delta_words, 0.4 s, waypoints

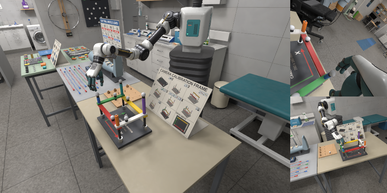R -300 430 847, 0 100 0, -41 0 -91, 51, tips 15 14 124, 24 80 125, 6 80 125, -10 40 64, -22 39 59. Base. Camera 1466, -2 52 86, 100 4 0

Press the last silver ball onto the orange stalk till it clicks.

R right 26 down 17 away 116 tipaway 0 open 1t500500500m500500500r500500502l500500500 B500500500
